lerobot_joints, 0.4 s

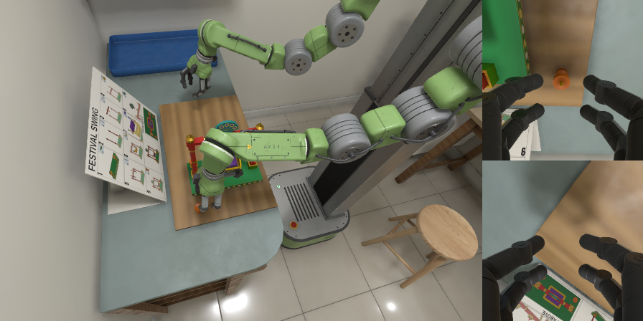R joints 17 8 23 77 34 -107 -113, 587 -351 119, 32 -10 -94, -60 75 -28, 35, tips 18 -26 146, 18 25 147, -18 26 147, -18 -26 147. L joints -7 14 40 43 32 -105 -50, 629 137 112, 18 0 -98, 0 100 0, 40, tips 18 28 146, 18 -28 147, -18 -28 147, -18 28 146. Torso joints 804. Base. Camera 658 455 813, -21 -51 -84, -96 26 8
{"right_j1.pos": 17.0, "right_j2.pos": 8.0, "right_j3.pos": 22.8, "right_j4.pos": 77.1, "right_j5.pos": 34.0, "right_j6.pos": -106.6, "right_j7.pos": -113.2, "right_grip.pos": 28, "right_thumb_x.pos": 18.3, "right_thumb_y.pos": -25.8, "right_thumb_z.pos": 146.4, "right_index_x.pos": 18.4, "right_index_y.pos": 25.5, "right_index_z.pos": 146.8, "right_middle_x.pos": -18.4, "right_middle_y.pos": 25.5, "right_middle_z.pos": 146.6, "right_ring_x.pos": -18.4, "right_ring_y.pos": -25.9, "right_ring_z.pos": 146.5, "left_j1.pos": -6.9, "left_j2.pos": 14.0, "left_j3.pos": 40.1, "left_j4.pos": 43.3, "left_j5.pos": 31.9, "left_j6.pos": -105.5, "left_j7.pos": -49.8, "left_grip.pos": 32, "left_thumb_x.pos": 18.4, "left_thumb_y.pos": 28.4, "left_thumb_z.pos": 146.4, "left_index_x.pos": 18.4, "left_index_y.pos": -27.9, "left_index_z.pos": 146.5, "left_middle_x.pos": -18.4, "left_middle_y.pos": -28.1, "left_middle_z.pos": 146.7, "left_ring_x.pos": -18.4, "left_ring_y.pos": 28.0, "left_ring_z.pos": 146.4, "t1.pos": 803.8, "forward.pos": 0.0, "left.pos": 0.0, "turn_left.pos": 0.0}

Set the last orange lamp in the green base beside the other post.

{"right_j1.pos": 17.0, "right_j2.pos": 8.0, "right_j3.pos": 22.8, "right_j4.pos": 77.1, "right_j5.pos": 34.0, "right_j6.pos": -106.6, "right_j7.pos": -113.2, "right_grip.pos": 28, "right_thumb_x.pos": 18.3, "right_thumb_y.pos": -25.9, "right_thumb_z.pos": 146.3, "right_index_x.pos": 18.4, "right_index_y.pos": 25.5, "right_index_z.pos": 147.0, "right_middle_x.pos": -18.4, "right_middle_y.pos": 25.8, "right_middle_z.pos": 146.5, "right_ring_x.pos": -18.4, "right_ring_y.pos": -25.7, "right_ring_z.pos": 146.4, "left_j1.pos": -7.0, "left_j2.pos": 18.3, "left_j3.pos": 32.5, "left_j4.pos": 39.6, "left_j5.pos": 27.8, "left_j6.pos": -96.5, "left_j7.pos": -53.7, "left_grip.pos": 32, "left_thumb_x.pos": 18.4, "left_thumb_y.pos": 28.7, "left_thumb_z.pos": 146.5, "left_index_x.pos": 18.4, "left_index_y.pos": -29.0, "left_index_z.pos": 146.9, "left_middle_x.pos": -18.4, "left_middle_y.pos": -29.0, "left_middle_z.pos": 146.3, "left_ring_x.pos": -18.4, "left_ring_y.pos": 28.4, "left_ring_z.pos": 146.5, "t1.pos": 803.8, "forward.pos": 0.1, "left.pos": -0.1, "turn_left.pos": 0.0}
